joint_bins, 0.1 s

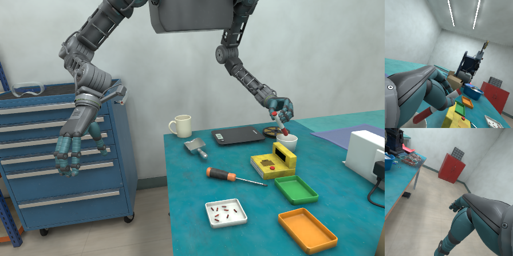R joints -33 44 11 115 9 -54 63, 401 -494 928, 13 2 -99, 77 -63 9, 96, tips 15 -12 123, 21 106 124, 4 106 125, -13 107 122. L joints -40 0 3 103 -45 30 99, 350 163 907, 56 -73 -38, -82 -44 -37, 11, tips 15 -34 124, 21 -61 125, 4 -60 125, -12 -58 122. Torso joints 511. Base. Camera 984 -450 1196, -86 36 -35, 41 91 -6

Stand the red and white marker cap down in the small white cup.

128 128 128 128 128 128 128 255 128 128 128 128 128 128 128 128 128 128 128 128 131 130 128 119 136 133 118 0 128 128 128 128 128 128 128 128 128 128 128 128 128 128 128 128
